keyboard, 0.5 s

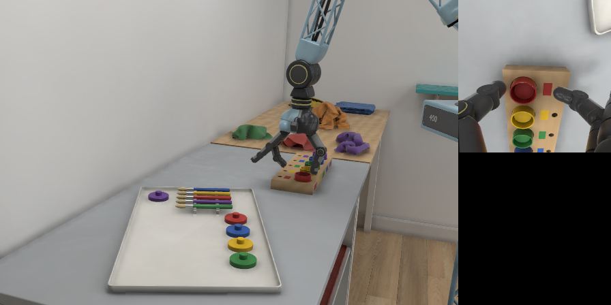R 218 427 1502, -1 100 1, -94 -1 35, 72, tips 0 -57 176, 30 121 160, 0 38 168, -30 121 160. Base. Camera 510, 1 25 97, 100 -4 0

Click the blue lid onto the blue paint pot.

> a32 f5 s63 x31 thumb 0 15 -18 middle 0 -11 -3
